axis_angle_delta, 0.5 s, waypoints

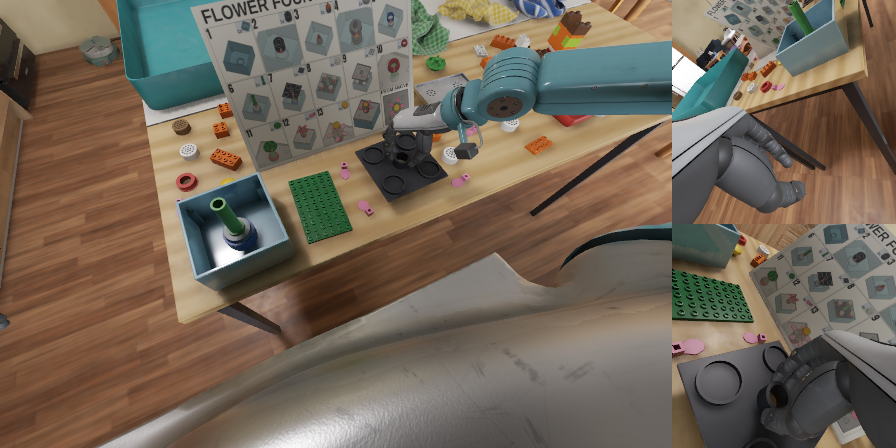R 433 -308 63, 0 0 -100, 87 49 0, 26, tips 15 26 124, 24 66 126, 7 67 125. L 381 419 82, 0 0 -100, -64 77 0, 10, tips 15 -29 124, 15 -64 126, 7 -43 74. Base. Camera 146 -26 490, 42 -19 -89, -41 -91 0

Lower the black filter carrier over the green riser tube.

right position: -0.4 16.3 8.1; rotation: 0.10 -0.14 0.99 1.5; gripper: 1.2; thumb: 0.2 2.1 -0.7; index: -0.2 -1.3 -0.4; middle: 0.0 -1.0 -0.4
left position: 0.0 0.0 0.0; gripper: 1.0; thumb: 0.0 0.0 0.0; index: 0.0 0.0 0.0; middle: 0.0 0.0 0.0
base: 0.0 0.0 0.0
